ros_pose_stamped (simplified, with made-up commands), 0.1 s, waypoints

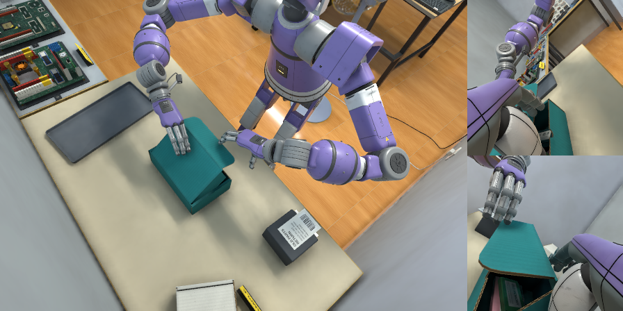R 482 -50 127, 17 45 -88, 31 82 48, 96, tips 15 -10 122, 21 108 123, 4 107 125, -13 107 121. L 383 113 144, 18 -26 -95, 0 96 -27, 96, tips 15 12 123, 21 -106 124, 4 -106 125, -13 -107 122. Base. Camera 799 361 960, -42 -27 -87, -68 73 10
right_pose: {position: {x: 0.4817, y: -0.0500, z: 0.1269}, orientation: {x: 0.173, y: 0.954, z: 0.242, w: 0.043}}
right_gripper: {position: 0.0960}
right_thumb: {thumb_x: 0.0154, thumb_y: -0.0097, thumb_z: 0.1225}
right_index: {index_x: 0.0212, index_y: 0.1079, index_z: 0.1233}
right_middle: {middle_x: 0.0035, middle_y: 0.1067, middle_z: 0.1253}
right_ring: {ring_x: -0.0127, ring_y: 0.1068, ring_z: 0.1213}
left_pose: {position: {x: 0.3826, y: 0.1125, z: 0.1440}, orientation: {x: -0.013, y: 0.987, z: -0.135, w: 0.090}}
left_gripper: {position: 0.0960}
left_thumb: {thumb_x: 0.0155, thumb_y: 0.0121, thumb_z: 0.1227}
left_index: {index_x: 0.0212, index_y: -0.1061, index_z: 0.1237}
left_middle: {middle_x: 0.0039, middle_y: -0.1061, middle_z: 0.1252}
left_ring: {ring_x: -0.0127, ring_y: -0.1069, ring_z: 0.1215}
base: {forward: 0.0000, left: 0.0000, turn_left: 0.000}

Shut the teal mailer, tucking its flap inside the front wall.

right_pose: {position: {x: 0.4822, y: -0.0502, z: 0.1263}, orientation: {x: 0.179, y: 0.953, z: 0.240, w: 0.045}}
right_thumb: {thumb_x: 0.0155, thumb_y: -0.0082, thumb_z: 0.1228}
right_index: {index_x: 0.0223, index_y: 0.1116, index_z: 0.1214}
right_middle: {middle_x: 0.0035, middle_y: 0.1068, middle_z: 0.1253}
right_ring: {ring_x: -0.0127, ring_y: 0.1069, ring_z: 0.1213}
left_pose: {position: {x: 0.3867, y: 0.1121, z: 0.1320}, orientation: {x: -0.013, y: 0.987, z: -0.135, w: 0.090}}
left_thumb: {thumb_x: 0.0155, thumb_y: 0.0120, thumb_z: 0.1227}
left_index: {index_x: 0.0213, index_y: -0.1062, index_z: 0.1237}
left_middle: {middle_x: 0.0039, middle_y: -0.1063, middle_z: 0.1252}
left_ring: {ring_x: -0.0126, ring_y: -0.1075, ring_z: 0.1218}
base: {forward: 0.0001, left: 0.0000, turn_left: 0.000}
